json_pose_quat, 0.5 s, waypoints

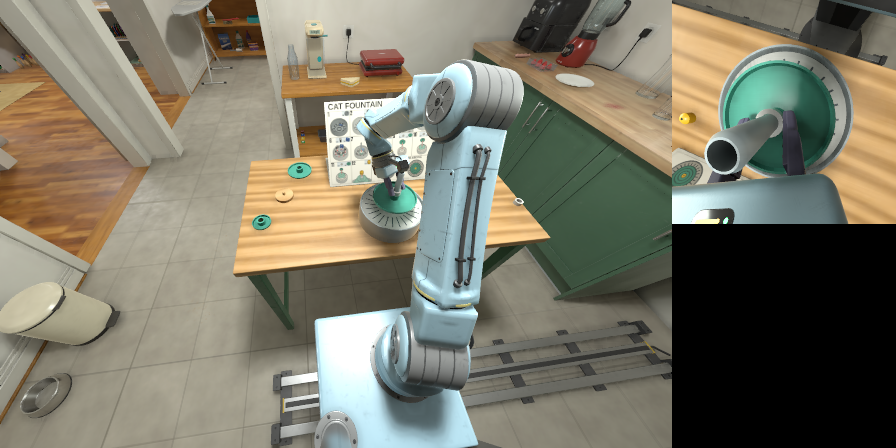R 488 -60 1000, -50 -29 -82, -50 87 0, 36. Base. Camera 14 175 1491, 60 -7 -80, -12 -99 0
{"arm": {"position": [0.488, -0.060, 1.000], "rotation": [0.293, 0.246, -0.920, 0.080], "gripper": 0.036}, "base": [0.000, 0.000, 0.000]}

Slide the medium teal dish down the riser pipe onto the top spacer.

{"arm": {"position": [0.487, -0.057, 1.011], "rotation": [0.292, 0.248, -0.920, 0.080]}}
